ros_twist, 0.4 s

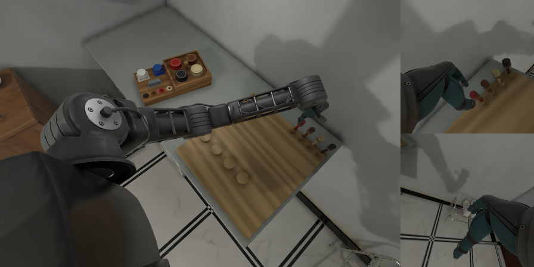R 368 -465 929, 0 0 -100, 100 0 0, 96, tips 15 -12 123, 21 106 124, 4 106 125, -13 107 122. L 691 274 895, 0 0 -100, -99 -11 0, 23, tips 15 -20 125, 15 -73 125, 6 -43 75, -10 -40 66. Base. Head 72 64. Camera 179 59 1501, 14 42 -90, 95 -31 0

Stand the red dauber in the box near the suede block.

right_twist: {linear: {x: 0.000, y: 0.000, z: 0.000}, angular: {x: 0.00, y: 0.00, z: 0.00}}
right_gripper: {position: 0.096}
right_thumb: {thumb_x: 0.000, thumb_y: 0.000, thumb_z: 0.000}
right_index: {index_x: 0.000, index_y: 0.000, index_z: 0.000}
right_middle: {middle_x: 0.000, middle_y: 0.000, middle_z: 0.000}
right_ring: {ring_x: 0.000, ring_y: 0.000, ring_z: 0.000}
left_twist: {linear: {x: 0.010, y: -0.001, z: -0.073}, angular: {x: -0.02, y: 0.01, z: 0.00}}
left_gripper: {position: 0.019}
left_thumb: {thumb_x: 0.000, thumb_y: -0.005, thumb_z: -0.001}
left_index: {index_x: 0.000, index_y: 0.004, index_z: 0.000}
left_middle: {middle_x: 0.000, middle_y: 0.000, middle_z: -0.003}
left_ring: {ring_x: 0.000, ring_y: 0.000, ring_z: -0.003}
cmd_vel: {linear: {x: 0.000, y: 0.000}, angular: {z: 0.000}}
head: {pan: 0.00, tilt: 0.00}
